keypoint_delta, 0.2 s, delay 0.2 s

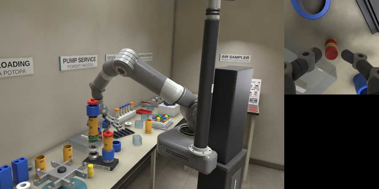R -247 527 1286, 4 100 0, 100 -4 6, 35, tips 0 -30 176, 30 125 156, 0 28 178, -30 124 157. Base. Camera 595, 1 22 98, 100 -3 0

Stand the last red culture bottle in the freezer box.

R500500500527499502472501499t500508500i500500500m500490500r500500501 B500500500
